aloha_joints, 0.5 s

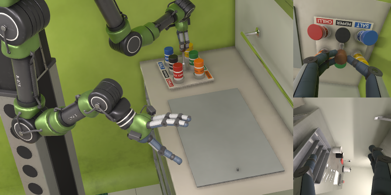R joints 9 -15 142 4 -88 -4, 532 -257 405, 98 -6 -20, 20 -2 98, 126, tips 0 -75 146, 12 74 147, -12 74 147. L joints 62 13 86 -33 -78 -120, 273 705 145, 0 -1 -100, -51 86 -1, 20, tips 0 18 142, 12 -19 145, -12 -19 145. Torso joints 753. Base. Camera 836 -1210 1246, -31 76 -57, 95 31 -10
[1.089, 0.229, 1.505, -0.585, -1.358, -2.103, 0.16, 0.000, 0.018, 0.142, 0.012, -0.019, 0.145, -0.012, -0.019, 0.145, 0.163, -0.265, 2.472, 0.073, -1.532, -0.068, 1.00, 0.000, -0.075, 0.146, 0.012, 0.074, 0.147, -0.012, 0.074, 0.147, 0.753, 0.000, 0.000, 0.000]

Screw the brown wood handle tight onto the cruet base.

[1.135, 0.162, 1.592, -0.361, -1.140, -2.562, 0.18, 0.000, 0.019, 0.142, 0.012, -0.022, 0.146, -0.012, -0.021, 0.145, 0.162, -0.266, 2.472, 0.072, -1.531, -0.067, 1.00, 0.000, -0.075, 0.146, 0.012, 0.074, 0.147, -0.012, 0.074, 0.147, 0.753, 0.000, 0.000, 0.000]
